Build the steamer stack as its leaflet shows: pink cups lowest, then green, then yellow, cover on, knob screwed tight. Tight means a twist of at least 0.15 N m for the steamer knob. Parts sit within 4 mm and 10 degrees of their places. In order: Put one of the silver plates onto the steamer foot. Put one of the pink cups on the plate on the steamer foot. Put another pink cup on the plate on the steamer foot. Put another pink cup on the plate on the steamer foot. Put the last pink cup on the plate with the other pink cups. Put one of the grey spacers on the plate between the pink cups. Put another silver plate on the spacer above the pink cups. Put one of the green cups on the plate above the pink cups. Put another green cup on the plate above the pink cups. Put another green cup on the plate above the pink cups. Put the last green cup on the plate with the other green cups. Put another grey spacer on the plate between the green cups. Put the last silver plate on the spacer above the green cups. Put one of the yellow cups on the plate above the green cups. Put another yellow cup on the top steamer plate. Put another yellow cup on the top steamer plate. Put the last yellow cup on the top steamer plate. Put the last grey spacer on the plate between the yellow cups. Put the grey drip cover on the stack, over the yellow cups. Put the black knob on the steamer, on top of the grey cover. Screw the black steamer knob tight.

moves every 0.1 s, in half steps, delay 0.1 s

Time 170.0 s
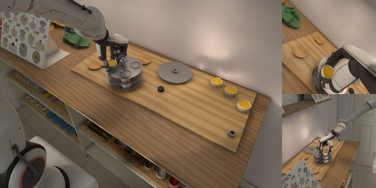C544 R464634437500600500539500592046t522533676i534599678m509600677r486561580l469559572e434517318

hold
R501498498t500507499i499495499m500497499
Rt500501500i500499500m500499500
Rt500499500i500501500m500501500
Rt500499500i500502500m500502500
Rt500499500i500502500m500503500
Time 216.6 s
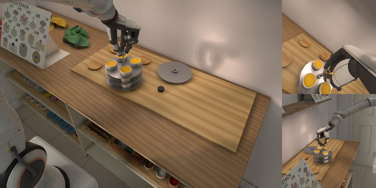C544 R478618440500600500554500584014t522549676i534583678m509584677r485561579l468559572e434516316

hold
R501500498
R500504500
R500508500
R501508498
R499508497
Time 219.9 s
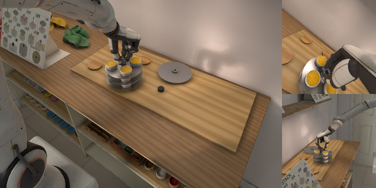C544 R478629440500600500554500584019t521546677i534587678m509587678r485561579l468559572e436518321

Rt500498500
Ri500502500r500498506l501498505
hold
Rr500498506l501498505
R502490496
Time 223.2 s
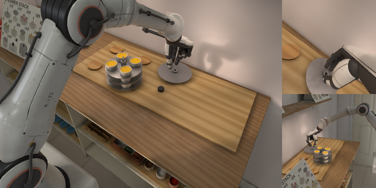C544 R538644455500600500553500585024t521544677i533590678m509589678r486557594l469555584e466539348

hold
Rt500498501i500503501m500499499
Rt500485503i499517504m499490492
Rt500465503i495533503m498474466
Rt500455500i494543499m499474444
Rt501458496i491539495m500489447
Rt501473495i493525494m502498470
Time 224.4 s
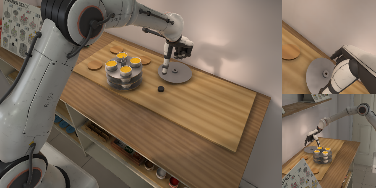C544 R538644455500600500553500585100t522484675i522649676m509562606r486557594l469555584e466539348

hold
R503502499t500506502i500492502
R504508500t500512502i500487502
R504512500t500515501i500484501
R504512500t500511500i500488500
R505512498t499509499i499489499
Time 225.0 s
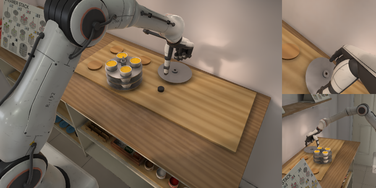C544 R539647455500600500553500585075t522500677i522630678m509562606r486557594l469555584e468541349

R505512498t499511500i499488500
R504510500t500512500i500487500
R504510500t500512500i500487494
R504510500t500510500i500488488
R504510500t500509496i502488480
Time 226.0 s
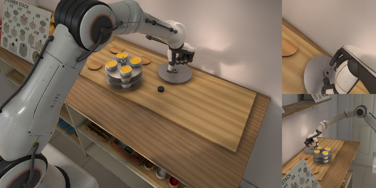C544 R543654456500600500553500585030t523530658i524601657m509562606r486557594l469555584e470545352

R503510499t500504500i500495498m500500497r500500498l501500498
R501504498t501502497i500499500m500500499r500500499l501500500
Rt500503498i500496499m500500499r500500499l500500499
Rt501500498i500502501m500500501r500500501l500500501
Rm500500501l500500501
R500498500t500499499
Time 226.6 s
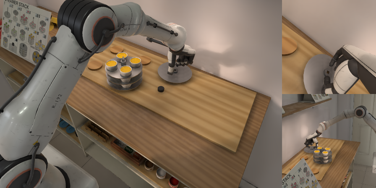C544 R543655456500600500553500585025t523534656i524598656m509562605r486557593l470555584e471546352

R500502500
R499508497
R499510497
R501508498
R500508500
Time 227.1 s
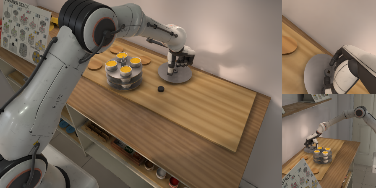C544 R543657456500600500553500585026t523533655i524599656m509562605r486557594l470555584e472547353

R498510499
R499510497
R499508497
R499498497
Ri499501501
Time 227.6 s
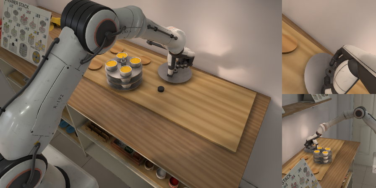C544 R543659456500600500553500585026t523533655i524599656m509562605r486557594l470555584e472547353

hold
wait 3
Rt501506500i500496500
Rt501507500i501495500
R499500497i501495500
Ri500495500
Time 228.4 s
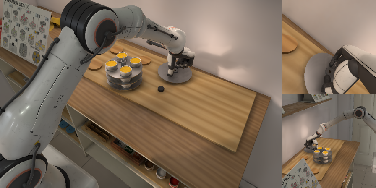C544 R543659456500600500553500585018t524539655i524595656m509562605r486557594l470555584e472547353

Rt500499500i500495501
Rt499496500
Ri501495500
Rt500498500i501495500
Ri500495500
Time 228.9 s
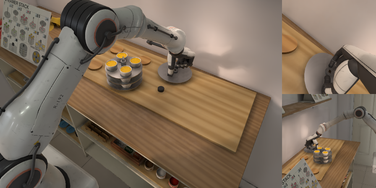C544 R543659456500600500553500585018t523536655i525588657m509562605r486557594l470555584e472547353

Rt501507498i500497498m500500499r500500499l500500499
Rt501514496i501493496m500500496r500500496l501501497
Rt502518494i503488493m500500495l501501496
Rt501511497i501492496m500500495r500500496l501501496
Rt501506499i501495498m500500496r500500496l501501497
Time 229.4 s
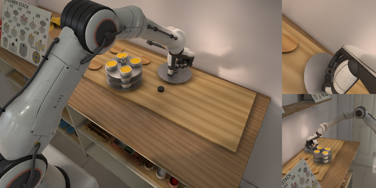C544 R543659456500600500553500585013t524540654i526587656m509562600r486557590l470557580e472547353

R498492499m500500496r500500496l501501497
R499476497m500500496r500501496l500501497
R501456498t501508497i501492497m500500496r500501496l500501497
R501430498t501510497i501491497m500500496r500501496l500501497
R498414499t501511496i502489496m500500496r500501496l500501497
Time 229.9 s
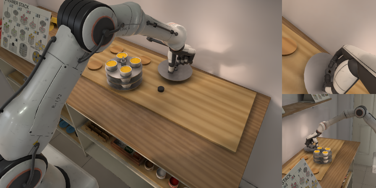C544 R543651456500600500553500585013t524540655i525587656m509562593r486558583l470558575e470544351

R498400499t501513495i502488494m500501496l500501497
R495398497t501514495i502486493r499502498
R483398494t501516494i502485492m500502498
R465408489t501517494i503484492m500501499r499502499
R440424486r500502499
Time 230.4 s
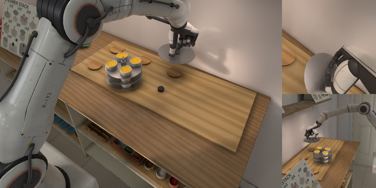C544 R540625455501600501553499585014t524541655i525587657m509564589r486560580l469559572e464535344

R420442480t502517493
R409464477
R402480476
R402492478
R400496477
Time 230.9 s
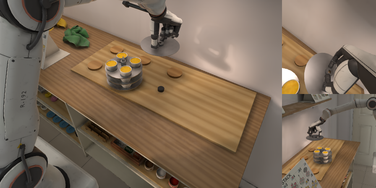C544 R518616450501600501554499584013t524541655i525587657m509564589r486561580l469559572e452525335

R401498475
R399500474498500504500
R401504475
R404510477
R416518481
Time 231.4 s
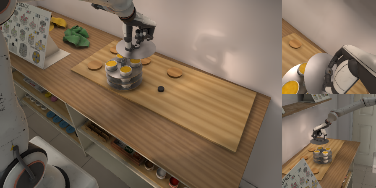C544 R491616444501600501554499584013t524541655i525587657m509564589r486561580l469559572e439519323

R432526484
R461528489
R481524493
R493512496
R499502497
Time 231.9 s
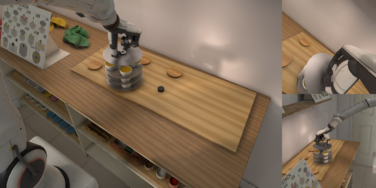C544 R478623441500600500553500584013t524541655i525587657m509564589r486561580l469559572e435517320

hold
hold
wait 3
R502498496
hold
hold
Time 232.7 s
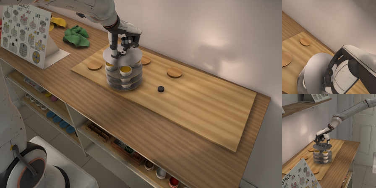C544 R478623441500600500553500585013t524541655i525587657m509564589r486561580l469559572e436517320

hold
R499500497499500497500
R499504497500500496500
R501506498
R501508498
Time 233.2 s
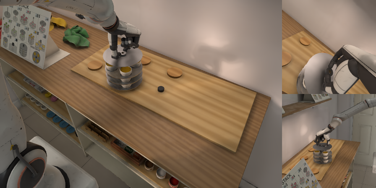C544 R478625441501600500553499585013t524541655i525587657m509564589r486561580l469559572e435517320

R501508498
R499510497
R499508497
R501508498
R501508498
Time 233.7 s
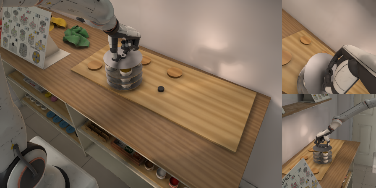C544 R478628441501600500553499585013t524541655i525587657m509564589r486561580l469559572e436518322

R502508496
R500508496
R499508497
R501508498
R501510498
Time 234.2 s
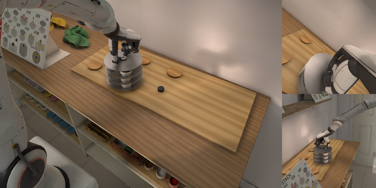C544 R478630441502600500553499585013t524541655i525587657m509564589r486561580l469559572e436518323

hold
hold
hold
hold
R499498497t500511496i502489495
Rt500503499i500497499
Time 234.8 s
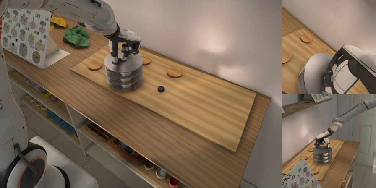C544 R478632441501600500553499585014t524541655i525587657m509564589r486561580l469559572e436518323

Rt500499500i500501500
R501498498t501498500i500502500
Rt500498500i500502500
Rt500498500i500502500
Rt499494500i499508499m500499504r500499502l500499502
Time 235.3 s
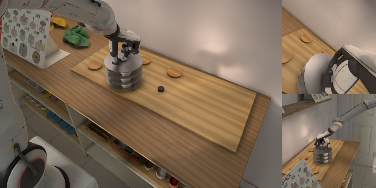C544 R478632441502600500553499585018t524538655i525590657m509564589r486561580l469559572e436518323

Rt499492501i499510499m500499508r500500505l501496504
Rt500495500m500499508r500498505l500499506
Rt500500499m500500509r500497509l500499504
Rm500499508l500501505
Rm500499506r500499507
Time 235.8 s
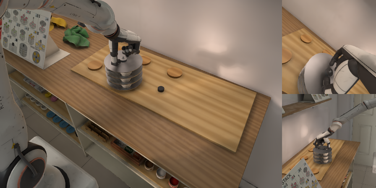C544 R478632441501600500553499585028t523532655i524600656m509563600r486558588l469557578e436518323

R502494496m500499503r500500503l501500502
R504478496m500500502r500500502l500500502
R513468491500498500500
R529472483498488499500l500499502
R542482478500480500500l501499501
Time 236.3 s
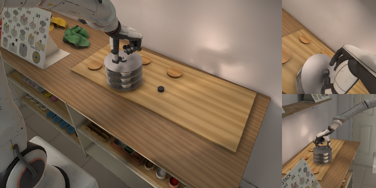C544 R481628440502600500552499586026t523533654i524600656m509562605r486557593l469557582e436518322

R546488478499478502500l501499501
R544496479499476502500l501499501
R540500482500474500500
R538502481502474501500
R539502479502474501500
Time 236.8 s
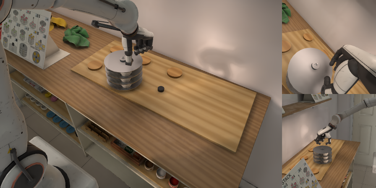C544 R493626434501600500529500596026t523533654i524600656m509562606r486557593l470555584e441518320

R542504478500472500500
R545506478499468502500
R549508478501464503500
R552512477502464501500
R553516475500464500500
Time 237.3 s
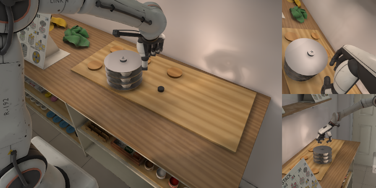C544 R505628430501600500501500600026t523533654i524600656m509562606r486557593l470555584e448520323

R556522472497462501500
R558528473499464502500
R556544472499474502500
R546554476499486502500
R528550485
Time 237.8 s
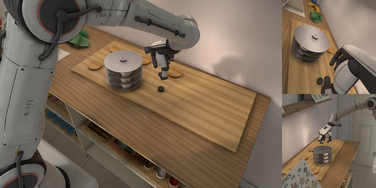C544 R521639422500600500471500596026t523533654i524600656m509562606r486557593l470555584e465529331

R513536493
R502518496499500497500
hold
hold
hold
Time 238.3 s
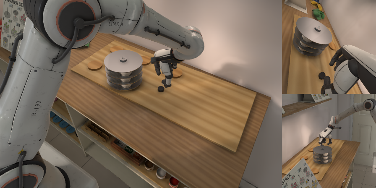C544 R522644422500600500470500595026t523533654i524600656m509562606r486557593l470555584e468531332

hold
hold
R498498499
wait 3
Rt500499502i500502503m500500501
Rt501492511i500512514m499501516
Rt501479521i502530521m498516545
Rt502462519i507540516m498558565
Rt501461508i508528506m501575552
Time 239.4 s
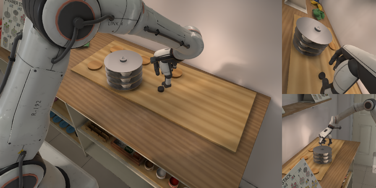C544 R522644422500600500470500595045t524523667i524616672m508563627r486557593l470555584e467531332

Rt497475499i506514499m502559522
Rt496490498i504506499m502530502
Rt497497499m501515499
hold
hold
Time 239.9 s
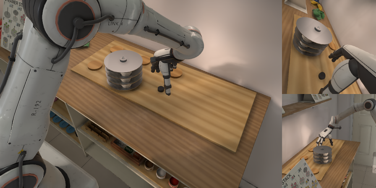C544 R522644422500600500470500595136t522484675i533649677m509644678r486557593l470555584e467531332

hold
hold
R501504498t500507502i500498501m500498500
R501508498t500513502i500493501m500493500
R501512498t500516501i500488501m500488500
R502512496t500511500i500489500m500488500
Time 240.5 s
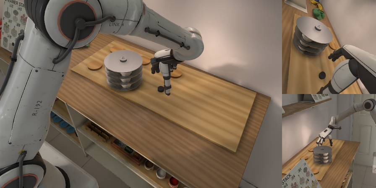C544 R523645422500600500470500595122t521497677i533639679m509641678r486557593l470555584e468531333

R499510497t500509499i500490499m500488500
R499510497t500511500i500490500m500488500
R499512497t500514500i500489500m500488500
R501512498t500513500i500488500m500488500
R500510500t500510500i500489500m500488500
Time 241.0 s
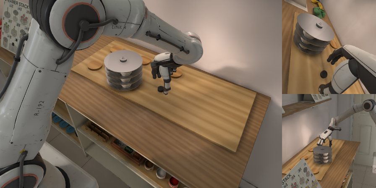C544 R523649421500600500470500595084t521516677i533621678m509621678r486557593l470555584e469532334

R498508499t500509500i500489500m500488500
R498510499t500509500i500488500m500488500
R499512497t500509500i500488500m500488500
R499512497t500509500i500488500m500488500
R501510498t500509500i500494500m500495500
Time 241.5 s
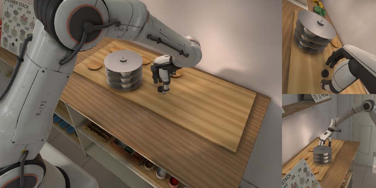C544 R523652421500600500470500595051t521530677i533602678m509602678r486557593l470555584e470533335

R500510500t500502500i500494500m500495500
R498510499t500503500m500497500
R498510499i500498500m500498500
R499510497t501511498i500495499m500495499r500500498l500500498
Rt500501500i500499500m500499500r500500501l500500501
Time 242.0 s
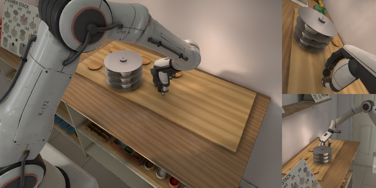C544 R523656422500600500470500595040t521535677i533596678m509597678r486557593l470555584e471534335

Rt500499500r500500501l500500501
R498498499t499497501i500502500
Rm500501500
Rt500502500i500497500m500497500
Rt500506500i500496500m500495500
Ri500495500m500495500
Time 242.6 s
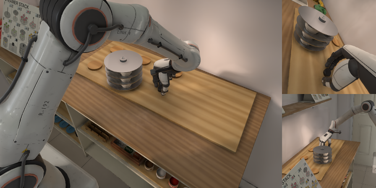C544 R523656422500600500470500595035t521538677i533594678m509594678r486557594l469555585e472535336

Rt500505500i500495500m500495500
Rt500504500i500495500m500495500
Rt500499500i500495500m500500499
Rt500502499i500499499m500498499
Rt500508498i500498499m500496499r500500498l501500499
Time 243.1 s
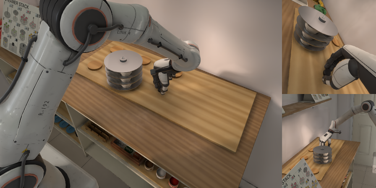C544 R523656422500600500470500595026t521541677i534587678m509590678r486557594l469555585e472535336

Rt501513497i499497499m500494499r500500496l501501496
Rr500500496
R499496497i499495499r500500496l501501496
R499480497m499494498r500500496l501501497
R498458499r500500496l501501497
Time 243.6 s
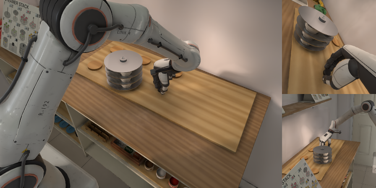C544 R523656421500600500470500595024t522544677i533588678m509589678r486557589l470557580e471534335

R498428499t501511497r500501496l500501497
R499410497r500501496l500500497
R499396497499498502500r499501496l500501497
R495390497499492502500t501513497i499494498m500493497r499501496l500501497
R484396496499480502500t501514496i499493498l500501497
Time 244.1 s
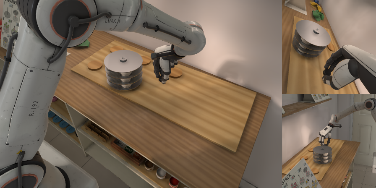C544 R523633421500600500469500595023t522544676i533588678m508589678r486558583l470558575e464528329

R468406497499468502500t501515496m500492497r500502498l500501498
R449432495497464501500m500493497
R434460494497462501500r500502499
R425484498499462502500
R422500504498462504500
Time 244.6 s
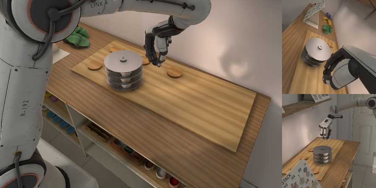C544 R511615421501600501442500581023t522544676i533587678m509588678r486560580l469559572e459525328

R423506515496462503500
R429506527499462502500
R429506539499462502500
R429508548499462502500
R435506555499466502500
